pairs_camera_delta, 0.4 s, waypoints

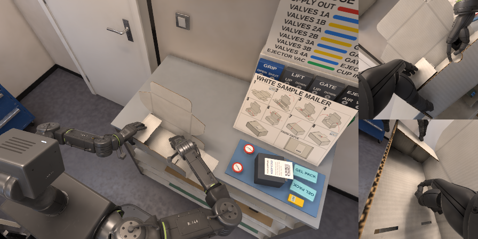R -14 143 1115, 3 52 86, -40 -78 49, 0, tips 27 66 79, 25 93 102, 4 33 53, -8 32 49, -18 31 46. L -195 78 1090, 31 23 92, -55 84 -2, 81, tips 13 7 103, 18 -90 104, 3 -88 105, -11 -91 102, -24 -88 86. Base. Camera 1838, -5 -54 -84

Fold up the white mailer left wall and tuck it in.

R: position x=+0 y=+5 z=+6 rotation rx=-1.8 ry=+0.8 rz=-0.5 thumb thumb_x=+0 thumb_y=+0 thumb_z=+0 index index_x=+0 index_y=-9 index_z=+3 middle middle_x=+0 middle_y=+0 middle_z=+0 ring ring_x=+0 ring_y=+0 ring_z=+0 little little_x=+0 little_y=+0 little_z=+0 | L: position x=-8 y=+15 z=+0 rotation rx=+4.8 ry=+0.0 rz=+18.3 grip=-10 thumb thumb_x=+0 thumb_y=+4 thumb_z=+0 middle middle_x=+2 middle_y=+25 middle_z=+0 ring ring_x=+0 ring_y=+0 ring_z=+0 little little_x=+0 little_y=+0 little_z=+0 | base forward=+0 left=+0 turn_left=+0.0
